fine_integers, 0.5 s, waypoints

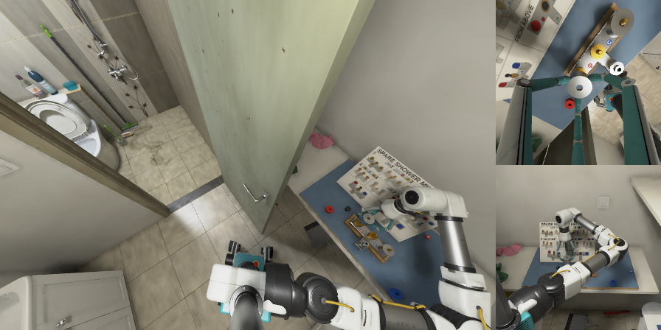R 361 -547 1005, 0 0 -100, -76 65 0, 44, tips 0 -26 198, 26 13 199, -27 14 199. Base. Camera 91 -3 1830, 50 8 -86, 15 -99 -1
36140,-54716,100512,-13167,28499,-9,4355,0,-2558,19750,2570,1325,19883,-2654,1406,19898,0,0,0

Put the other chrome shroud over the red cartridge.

35988,-54901,99584,-12882,28717,-44,2842,0,-1127,19395,-632,423,18882,612,272,18808,-21,-7,-7
